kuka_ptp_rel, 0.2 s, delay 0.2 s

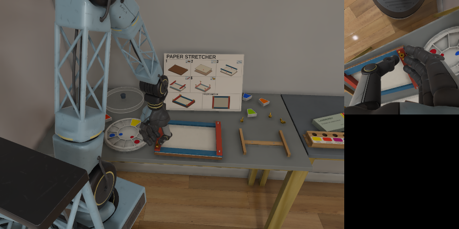R joints -2 15 -4 139 2 26 -85, 470 -12 88, 0 0 -100, 14 99 0, 11, tips 0 -18 176, 30 16 178, 0 16 178, -30 16 178. Torso joints 448. Base. Camera -247 -398 864, 72 32 -62, 40 -92 0

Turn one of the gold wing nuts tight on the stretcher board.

PTP_REL {A1 -3.55, A2 0.47, A3 -4.15, A4 -0.02, A5 3.84, A6 -0.15, A7 15.47}
